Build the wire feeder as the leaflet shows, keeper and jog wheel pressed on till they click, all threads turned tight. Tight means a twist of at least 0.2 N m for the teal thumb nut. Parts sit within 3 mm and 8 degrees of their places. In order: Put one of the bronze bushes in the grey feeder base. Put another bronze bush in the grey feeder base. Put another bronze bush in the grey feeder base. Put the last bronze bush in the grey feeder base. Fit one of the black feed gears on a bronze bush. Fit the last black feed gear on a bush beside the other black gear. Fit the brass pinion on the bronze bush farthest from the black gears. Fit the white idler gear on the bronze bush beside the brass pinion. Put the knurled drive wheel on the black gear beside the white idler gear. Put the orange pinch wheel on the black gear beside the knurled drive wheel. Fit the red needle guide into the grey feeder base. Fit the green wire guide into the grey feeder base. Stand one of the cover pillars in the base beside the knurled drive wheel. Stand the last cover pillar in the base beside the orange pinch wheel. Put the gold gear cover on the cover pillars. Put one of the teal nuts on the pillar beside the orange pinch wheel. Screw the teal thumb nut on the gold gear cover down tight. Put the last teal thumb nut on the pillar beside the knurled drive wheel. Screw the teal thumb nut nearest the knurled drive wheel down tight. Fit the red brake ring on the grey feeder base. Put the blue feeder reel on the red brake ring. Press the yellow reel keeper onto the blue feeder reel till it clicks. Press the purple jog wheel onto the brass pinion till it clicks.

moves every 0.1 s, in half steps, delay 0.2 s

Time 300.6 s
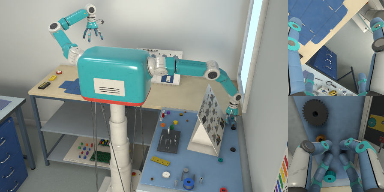C529 R647785670500600500457500590021t500483623i517500623m500517623r483500623e599679655 L398669781500600500598500478126t500573623i573500623m500427623r427500623e341645748

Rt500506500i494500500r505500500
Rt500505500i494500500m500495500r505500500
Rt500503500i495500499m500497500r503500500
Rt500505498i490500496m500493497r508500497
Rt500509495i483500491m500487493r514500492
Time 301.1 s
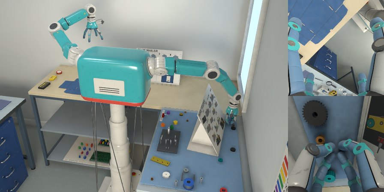C529 R647784670500600500457500590006t500491623i514500624m500510623r490500623e599679655 L398669780500600500598500478126t500573623i573500623m500427623r427500623e341645748

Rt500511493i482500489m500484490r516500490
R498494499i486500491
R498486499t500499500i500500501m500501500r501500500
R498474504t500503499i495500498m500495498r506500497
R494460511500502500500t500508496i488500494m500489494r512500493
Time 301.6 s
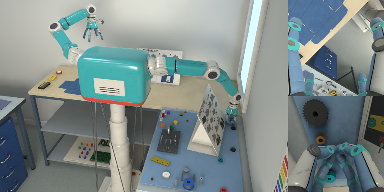C529 R647784670500600500457500590000t500493622i507500621m500507621r493500622e599678654 L398669781500600500598500478126t500573623i573500623m500427623r427500623e341645748

R487446520500504500500t500510495i486500491m500486492r515500491
R480434532500506500500
R475424541500508500500t500498501i502500501m500502501r498500501
R473418547502510501500m500502502
R472414551501512503500r498500501
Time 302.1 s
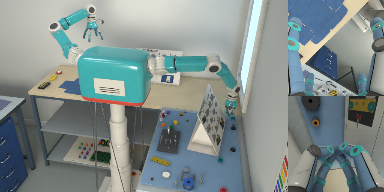C529 R643769677501600500461500592000t500493622i507500622m500507622r493500622e599663652 L398668781500600500598500478126t500573623i573500623m500427623r427500623e341645748

R472414551499510502500
R471414550500510500500r501500500
R470412552500510500500r501500500
R466416550500508500500
R459420551
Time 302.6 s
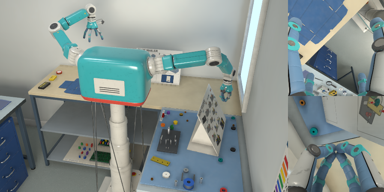C529 R635745691500600500470500596005t500491623i509500623m500509624r491500623e596651645 L398668781500600500598500478126t500573623i573500623m500427623r427500623e341645748

R449428552501494503500i499500500
R437436550501484503500
R424450543500474500500
R414464538500466500500
R407484529499456502500
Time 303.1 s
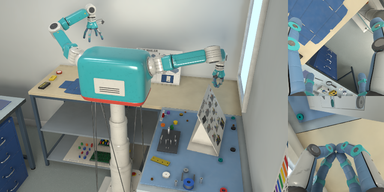C529 R617726706501600500458500591005t500491623i509500623m500509624r491500623e594648641 L398669781500600500598500478126t500573623i573500623m500427623r427500623e341645748

R404506521499444502500
R407530509501434503500
R412548495501430503500
R416558487501430503500
R420562484502430501500
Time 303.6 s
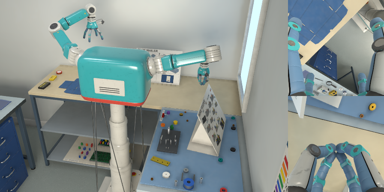C529 R592733709500600500415500552005t500491623i509500623m500509624r491500623e595648643 L398669781500600500598500478126t500573623i573500623m500427623r427500623e341645748

R423564483502430501500
R423564483499430502500
R424562484500430500500e509526546
R423564483502430501500e509528555
R426558485502434501500
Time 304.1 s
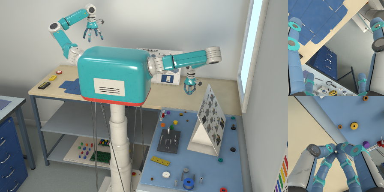C529 R571751705500600500401500488005t500491623i509500623m500509624r491500623e597653651 L398669781500600500598500478126t500573623i573500623m500427623r427500623e342645748

R433554484499440502500
R446544487499452502500
R460532490500464500500
R474518493500476500500
R488506496
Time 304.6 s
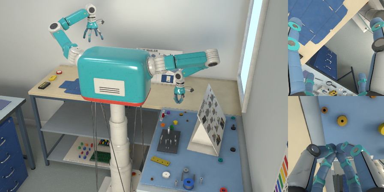C529 R557764702500600499416500446005t500491623i509500623m500509624r491500623e598663665 L398669781500600500598500478126t500573623i573500623m500427623r427500623e341645748

hold
hold
hold
B498500500
B491500500
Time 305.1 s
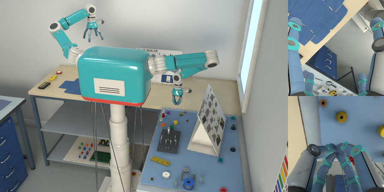C529 R555765702500600499418499442005t500491623i509500623m500509624r491500623e598665666 L398668781500600500598500478126t500573623i573500623m500427623r427500623e341645748

B481500500
B471500498
R499496490503500499500 B463501493
B455501492
R500498500 B447502492
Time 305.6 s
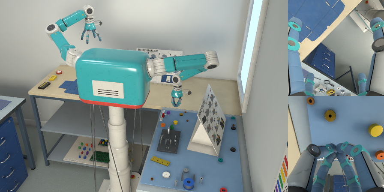C529 R552765690500600500419500441005t500491623i509500623m500509624r491500623e596665655 L394668768500600500598500479126t500573623i573500623m500427623r427500623e338645735

B441502491
B437502493
B434502493
B432502494
B433502495
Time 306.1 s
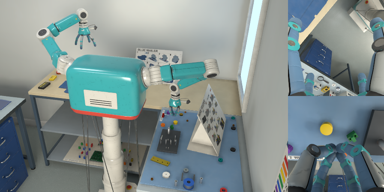C529 R545765653500600500418500443005t500491623i509500623m500509624r491500623e589665622 L388669733500600500597500478126t500573623i573500623m500427623r427500623e332645704

B436502496
B438502497
B443501498
B449501499
B457501499
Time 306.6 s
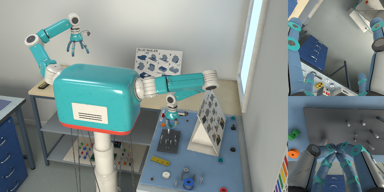C529 R538765622500600500417500444005t500491623i509500623m500509624r491500623e580665586 L382668703500600500597500477126t500573623i573500623m500427623r427500623e325645672

B466501500
B475501500
B485501501
hold
hold
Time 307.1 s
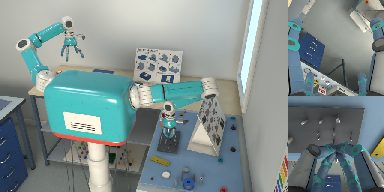C529 R534765605500600500417500444005t500491623i509500623m500509624r491500623e576665569 L378668687500600500597500476126t500573623i573500623m500427623r427500623e321645656

hold
hold
hold
R490494502500496500500 B500500500
R483494511500494500500
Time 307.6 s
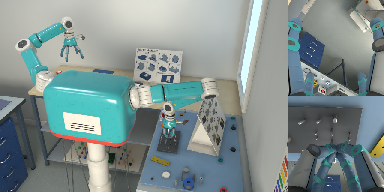C529 R534765605500600500417500444005t500491623i509500623m500509624r491500623e576665569 L378668687500600500597500476126t500573623i573500623m500427623r427500623e321645656

R479502519
R481510519
R490508511
hold
hold
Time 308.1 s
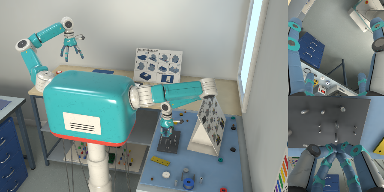C529 R530766609500600500419500442005t500491623i509500623m500509624r491500623e576668575 L378669688500600500597500476126t500573623i573500623m500427623r427500623e321645656

hold
hold
R504478500500504500500t500492500i508500500m500508500r492500500
R511456501500508500500t500490500i510500500m500510500r490500500
R522438500500516500500
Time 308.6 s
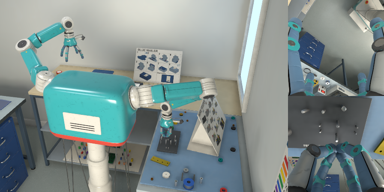C529 R530764609500600500418500443007t500490623i510500623m500510623r490500623e576667574 L378669688500600500597500476126t500573623i573500623m500427623r427500623e321645656

R536428500500526500500m500505500
R551418501500536500500
R560416502500542500500
R563414501500544500500
R564412502498544499500
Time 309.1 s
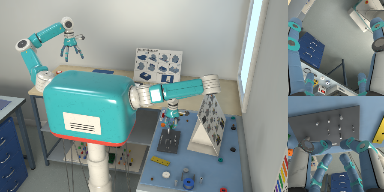C529 R541745610500600500406500467024t500481623i519500623m500518623r481500623e575653557 L378669687500600500597500476126t500573623i573500623m500427623r427500623e321645656

R564412502498544499500
R564416502500546500500
R565416500500548500500
R568418495498548499500
R574434475498552499500
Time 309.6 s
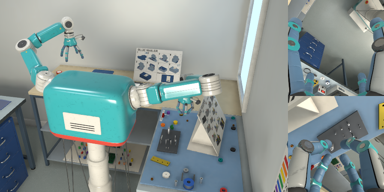C529 R559721610500600500401500510024t500481623i519500623m500519623r481500623e570646541 L378669687500600500597500476126t500573623i573500623m500427623r427500623e321645656

R577456454501556498500e479498444
R572484434501556498500e476502438
R565506421500552500500
R564518416498546499500
R562520415498542499500
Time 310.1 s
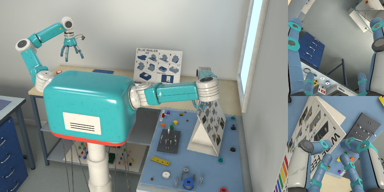C529 R579712596500600501418499558024t500481623i519500623m500519623r481500623e564644526 L378668687500600500597500476126t500573623i573500623m500427623r427500623e321644656

R564518416500536500500
R565516417500532500500e475500465
R565512417498526499500e481504472
R566508419499522497500e485500481
R562506428499518497500e492500489
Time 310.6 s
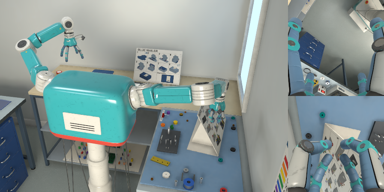C529 R597717573499600500442500582024t500481623i519500623m500519623r481500623e557644516 L378669687500600500597500476126t500573623i573500623m500427623r427500623e321645656

R553506437500516500500e496504494
R541504451500512500500
R530502464498508499500
R516500481498504499500
hold
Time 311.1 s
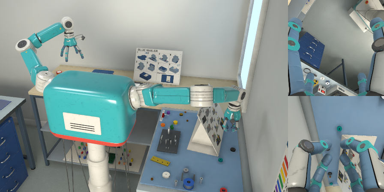C529 R611719557500600500454500589024t500481623i519500623m500519623r481500623e556644514 L378668687500600500597500476126t500573623i573500623m500427623r427500623e321645656

hold
hold
R499498497 B502500500
B509500500
B519500501
R501498507500500500500 B529500502
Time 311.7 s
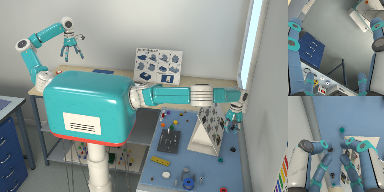C529 R611719558500600500454500589024t500481623i519500623m500519623r481500623e557644516 L379668688500600500597500476126t500573623i573500623m500427623r427500623e321645658

B538500503
B545500503
B553500504
B559500504
B563500504
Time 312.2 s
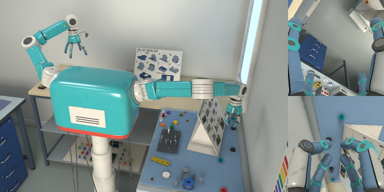C529 R616719578500600500454500589024t500481623i519500623m500519623r481500623e562644539 L383668707500600500597500477126t500573623i573500623m500427623r427500623e326645679

B566501504
B566501504
B567501502
B565501501
B560501501
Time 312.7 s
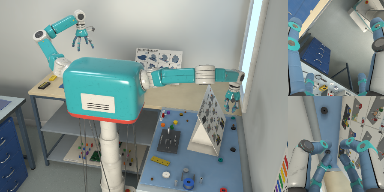C529 R625719620500600500452500588024t500481623i519500623m500519623r481500623e571644576 L389669744500600500598500479126t500573623i573500623m500427623r427500623e333645711

B554501500
B548501499
B540501499
B531501499
B521501498
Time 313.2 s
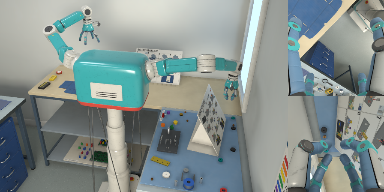C529 R631720650500600500451500587024t500481623i519500623m500519623r481500623e578644605 L394669772500600499598500480126t500573623i573500623m500427623r427500623e338645738

B510501497
hold
hold
hold
hold
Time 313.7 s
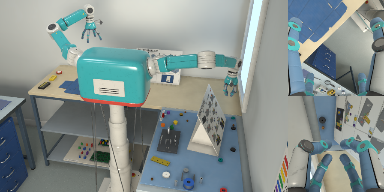C529 R632719655500600500451500587024t500481623i519500623m500519623r481500623e579644610 L396668777500600500598500480126t500573623i573500623m500427623r427500623e339645744

hold
hold
hold
hold
hold
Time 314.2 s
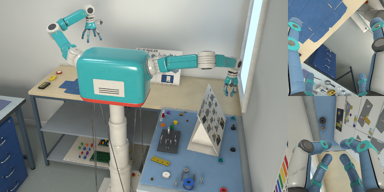C529 R632719655500600500451500587024t500481623i519500623m500519623r481500623e579644610 L396668777500600500598500480126t500573623i573500623m500427623r427500623e340645744

hold
R498500503500494500500
R498506503500488500500
R503522502500486500500
R511540501500486500500
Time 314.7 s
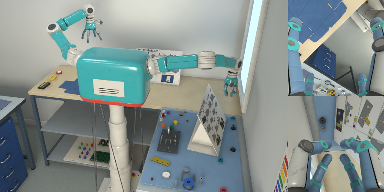C529 R632720655500600500449500586024t500481623i519500623m500519623r481500623e579644610 L396668777500600500598500480126t500573623i573500623m500427623r427500623e340645744

R520554504500490500500
R524560506500494500500
R522550505500496500500
R517536503501496498500
R509518500
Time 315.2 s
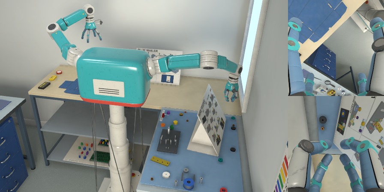C529 R636733657500600500441500580024t500481623i519500623m500519623r481500623e586646619 L396668777500600500598500480126t500573623i573500623m500427623r427500623e339645744

hold
hold
hold
hold
Rt500492503i511500503m500508503r488500503
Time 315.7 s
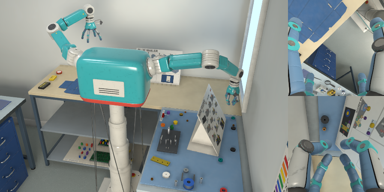C529 R638737657500600500440500580024t500481623i519500623m500519623r481500623e587647620 L396668777500600500598500480126t500573623i573500623m500427623r427500623e339645744

Rt500475505i538500504m500525505r465500504
Rt500458503i558500496m500543503r445500498
Rt500458498i558500488m500545497r440500487
Rt500471495i544500482m500533494
Rt500484495m500517495r478500488
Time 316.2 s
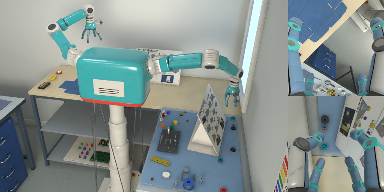C529 R638737657500600500440500580100t500442628i570500624m500556628r431500625e587647620 L396668777500600500598500480126t500573623i573500623m500427623r427500623e340645744

Ri512500491r490500493
Rt500497499i506500495
Rt500505500i504500497m500497499r493500494
Rt500513500m500489500
Rt500512500m500489500
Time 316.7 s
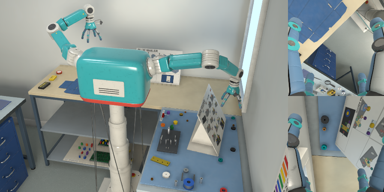C529 R638737657500600500440500580126t500427623i595500610m500572623r408500613e587647620 L396668777500600500598500480126t500573623i573500623m500427623r427500623e340645744

Rt500510500m500489500
Rt500507500m500489500
Rt500505500m500489500
Rt500505500m500489500
Rt500505500m500489500
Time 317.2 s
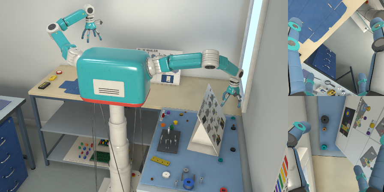C529 R638737657500600500440500580098t500444623i597500608m500555624r406500610e587647620 L396668777500600500598500480126t500573623i573500623m500427623r427500623e340645744

Rt500507500m500489496
Rt500508500m500488493
Rt500508500m500488489
Rt500508497m500488491
Rt500508495m500489495
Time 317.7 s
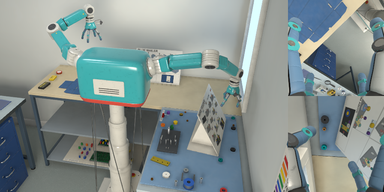C529 R638737657500600500440500580071t500453623i597500608m500537619r406500610e587647620 L396668777500600500598500480126t500573623i573500623m500427623r427500623e340645744

Rt500510492m500489498
Rt500512490m500494499
Rt500511492m500494499
Rt500508496m500496500
Rt500505499
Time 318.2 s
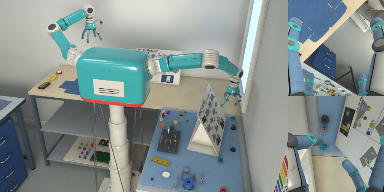C529 R638737657500600500440500580038t500471612i597500608m500522611r406500610e587647620 L396668777500600500598500480126t500573623i573500623m500427623r427500623e340645744

Rt500505500m500498500
Rt500505500
Rt500503499m500498499
Rt500503498i499500501m500495497r499500499
Rt500500499i499500500m500499499r498500498
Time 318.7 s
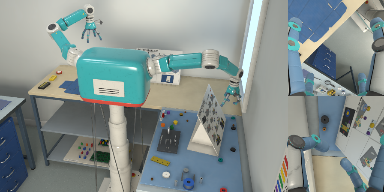C529 R638737657500600500440500580028t500478611i597500608m500519611r405500610e587647620 L396668777500600500598500480126t500573623i573500623m500427623r427500623e339645744

Rt500502499i499500501m500496498r499500499
Rt500502501i500500499m500502501r498500498
Rt500501500i501500499m500499499
Rt500501502i502500498m500503502r497500497
R500500500t500500501i503500497
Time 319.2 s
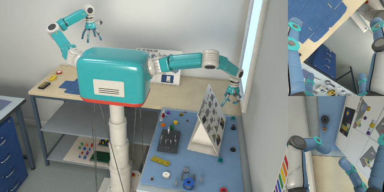C529 R638737657500600500440500580022t500481610i594500610m500516610r406500611e587647620 L396668777500600500598500480126t500573623i573500623m500427623r427500623e339645744

R500508504498494499500
R500516509495488497500
R495526509493482496500i502500498
R493536508491478495500
R510558506492478493500
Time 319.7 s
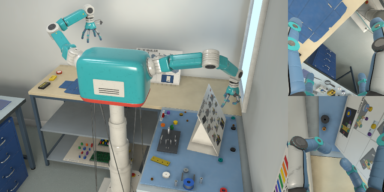C529 R638740658502600498435503576024t500481611i594500611m500519611r406500610e588647624 L396668777500600500598500480126t500573623i573500623m500427623r427500623e339645744

R528578507494480494500i502500498
R541584509495484497500
R543586508497488498500i502500498e531556588
R539576508497490496500i502500498
R535576503497490496500i504500496
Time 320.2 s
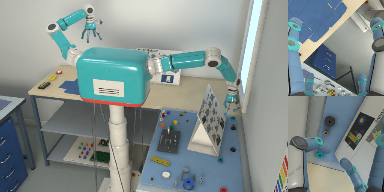C529 R645760662507599492422510562024t500481611i592500612m500519611r406500610e596655644 L396669777500600500598500480126t500573623i573500623m500427623r427500623e339645744

R528556504499492497500
R520534505501494498500
R511518501
hold
hold
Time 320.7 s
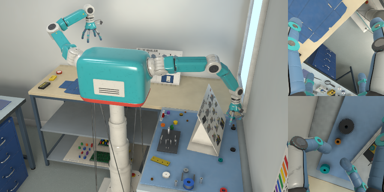C529 R652775663509599492418512556024t500481611i592500612m500519611r406500610e599670653 L396669777500600500598500480126t500573623i573500623m500427623r427500623e339645744

hold
R498510499m500499500r498500498
R497526501t500503499i503500497m500496498r499500499
R495538502t500501500i504500496m500499500r498500498
R496542500498500499500t500503499i503500497m500496498r498500498
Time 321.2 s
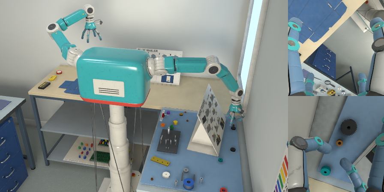C529 R652777663509599492418512556024t500481611i592500612m500518611r406500611e599672654 L396668777500600500598500480126t500573623i573500623m500427623r427500623e339645744

R498536499t500500501m500501501r497500497
R500526500
R499516497
R499508497
R500502500
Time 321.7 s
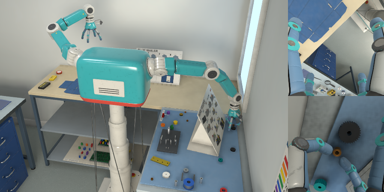C529 R651787663509599491418512556021t500483612i592500613m500517611r407500611e598681656 L396668777500600500598500480126t500573623i573500623m500427623r427500623e339645744

hold
hold
Rt500505499i505500496m500496500
Rm500495500
Rt500505500
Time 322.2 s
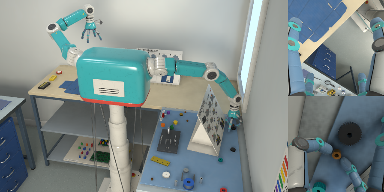C529 R651787663509599491418512556021t500483612i592500613m500517611r407500611e598681656 L396668777500600500598500480126t500573623i573500623m500427623r427500623e339645744

Rt500504500m500495500
Rt500504500m500495500
Rt500501498m500496497r497500498
Rt500503496i497500502m500493494r500500499
Rt500505494i494500505m500490491r503500502
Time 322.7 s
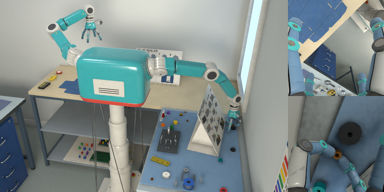C529 R651787663509599491418512556010t500489612i596500609m500512612r407500611e598681656 L396669777500600500598500480126t500573623i573500623m500427623r427500623e339645744

Rt500506496i493500506m500491494r505500504
R498490499i495500504r505500504
R498482499i496500503m500490494r505500504
R498468499m500490493r506500504
R496454500r506500504
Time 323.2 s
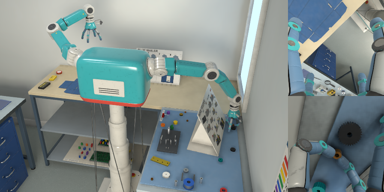C529 R651786663509599491418512556009t500489610i588500615m500511611r411500614e598680656 L396669777500600500598500480126t500573623i573500623m500427623r427500623e339645744

R488436505t500506496i498500501r506500504
R476424505
R469416506502502501500
R468410508i498500501
R468406508i496500502
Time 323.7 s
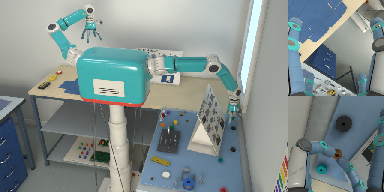C529 R647768665509599492419513557009t500489610i584500618m500511611r419500620e598661649 L396669777500600500598500480126t500573623i573500623m500427623r427500623e339645744

R468408508499502502500
R470408508i496500502
R470408508i496500502
R470408508
R469408510502502501500
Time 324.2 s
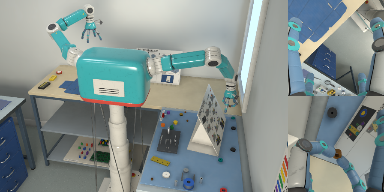C529 R639745667509599491419513558009t500489610i580500620m500511611r419500620e591647631 L396668777500600500598500480126t500573623i573500623m500427623r427500623e339645744

R469408510502504501500t500506497i498500501
R470408508
R475416509
R477428508
R483446506499496502500
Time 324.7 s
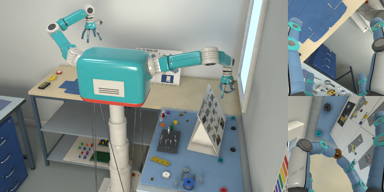C529 R631720669509599492420512559009t500489611i577500622m500511611r419500620e584641619 L396668777500600500598500480126t500573623i573500623m500427623r427500623e339645744

R488460505499492502500e494502490
R495476502
hold
hold
R500500500
